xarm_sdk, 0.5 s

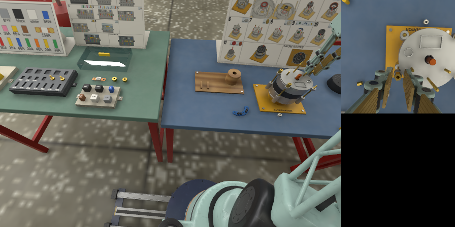R 610 -378 977, 0 -1 -100, 11 99 -1, 23. Base. Camera 49 214 1443, 53 3 -85, 7 -100 0
arm.set_servo_cartesian([610.4, -378.1, 976.9, -179.7, 0.1, 173.7])
arm.set_gripper_position(113)
base.move(0.0, 0.0, 0.0)

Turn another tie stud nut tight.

arm.set_servo_cartesian([610.2, -378.1, 976.7, -179.7, -0.1, 220.2])
base.move(0.0, -0.1, 0.0)
